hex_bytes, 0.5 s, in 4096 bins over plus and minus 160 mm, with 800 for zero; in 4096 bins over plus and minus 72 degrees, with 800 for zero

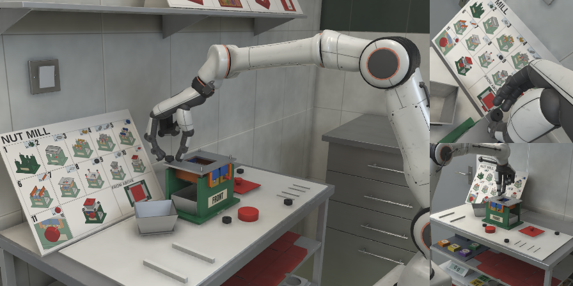R -118 353 1145, -3 100 0, -98 -3 19, 31, tips 21 40 177, 33 92 178, 9 92 178, -14 58 92, -30 56 82. Base. Camera 530, 0 27 96, 100 -2 0

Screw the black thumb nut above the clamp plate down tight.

89086E8027EF7FB800C538008008008008008008008008008008008007FE7F3814800800800
